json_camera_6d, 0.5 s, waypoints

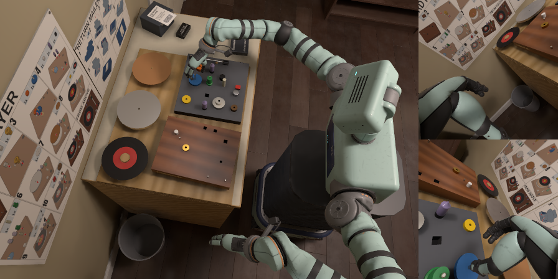R -50 -265 1164, -4 39 92, -82 52 -25, 42, tips 13 12 105, 20 66 106, 5 66 105. L 61 306 855, -4 39 92, 99 16 -2, 81, tips 13 10 103, 18 -89 104, 3 -90 105. Base. Camera 1095, 4 -39 -92
{"right": {"position": [-0.050, -0.265, 1.164], "rotation": [0.575, 0.764, -0.292, -0.817, 0.517, -0.255], "gripper": 0.042, "thumb": [0.013, 0.012, 0.105], "index": [0.020, 0.066, 0.106], "middle": [0.005, 0.066, 0.105]}, "left": {"position": [0.061, 0.306, 0.855], "rotation": [0.155, -0.907, 0.391, 0.987, 0.160, -0.022], "gripper": 0.081, "thumb": [0.013, 0.010, 0.103], "index": [0.018, -0.089, 0.104], "middle": [0.003, -0.090, 0.105]}, "base": [0.000, 0.000, 0.000]}

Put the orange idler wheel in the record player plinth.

{"right": {"position": [-0.040, -0.337, 1.209], "rotation": [0.374, 0.861, -0.345, -0.927, 0.332, -0.176], "gripper": 0.042, "thumb": [0.012, 0.012, 0.104], "index": [0.020, 0.067, 0.105], "middle": [0.005, 0.066, 0.105]}, "left": {"position": [0.061, 0.306, 0.855], "rotation": [0.155, -0.907, 0.393, 0.987, 0.159, -0.022], "gripper": 0.081, "thumb": [0.013, 0.010, 0.103], "index": [0.018, -0.089, 0.104], "middle": [0.003, -0.090, 0.105]}, "base": [0.000, 0.000, 0.000]}
